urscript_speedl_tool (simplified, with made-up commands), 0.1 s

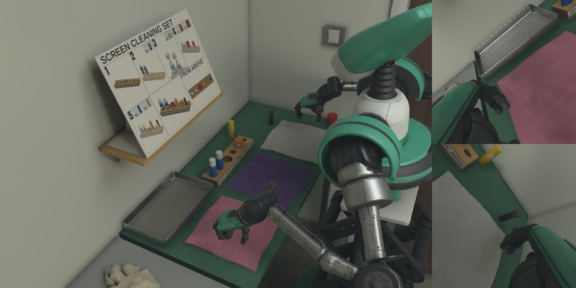R 345 930 1492, 18 95 27, -85 1 53, 64, tips 15 7 124, 24 87 125, 7 86 125, -10 40 66, -21 39 59. L 1 943 850, 1 100 0, 87 -1 -49, 47, tips 15 -16 124, 24 -77 125, 7 -78 125, -10 -40 66, -22 -39 60. Base. Camera 1029, -3 57 82, 100 5 0

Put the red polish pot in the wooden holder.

right: speedl(in_tool([-0.112, -0.075, 0.052, 0.00, 0.00, 0.00]), a=5)
right: rq_move(83)
right: set_thumb([0.000, 0.000, 0.000])
right: set_index([0.000, 0.000, 0.000])
right: set_middle([0.000, 0.000, 0.000])
right: set_ring([0.000, 0.000, 0.000])
right: set_little([0.000, 0.000, 0.000])
left: speedl(in_tool([0.000, 0.000, 0.000, 0.00, 0.00, 0.00]), a=5)
left: rq_move(131)
left: set_thumb([0.000, 0.000, 0.000])
left: set_index([0.000, 0.000, 0.000])
left: set_middle([0.000, 0.000, 0.000])
left: set_ring([0.000, 0.000, 0.000])
left: set_little([0.000, 0.000, 0.000])
set_base([0.000, 0.000, 0.00])
